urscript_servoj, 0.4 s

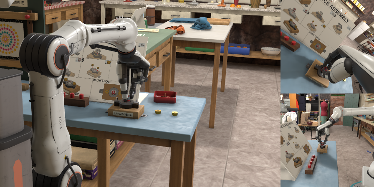R joints -7 -11 105 -8 58 -28, 564 103 880, 0 -1 -100, 96 28 0, 13, tips 22 49 177, 34 84 178, 8 82 178, -14 60 80, -31 59 72. Torso joints 187. Base. Camera -699 -724 1334, 82 50 -29, 53 -85 3
servoj([-0.1183, -0.1878, 1.8304, -0.1423, 1.0125, -0.4939])
rq_move(230)
set_thumb([0.022, 0.049, 0.177])
set_index([0.034, 0.084, 0.178])
set_middle([0.008, 0.082, 0.178])
set_ring([-0.014, 0.060, 0.080])
set_little([-0.031, 0.059, 0.072])
set_torso([0.187])
set_base([0.000, 0.000, 0.0000])

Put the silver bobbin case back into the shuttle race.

servoj([-0.1194, -0.1896, 1.8471, -0.1364, 0.9938, -0.4894])
rq_move(255)
set_thumb([0.023, 0.063, 0.172])
set_index([0.033, 0.078, 0.176])
set_middle([0.008, 0.075, 0.176])
set_ring([-0.014, 0.060, 0.079])
set_little([-0.030, 0.059, 0.073])
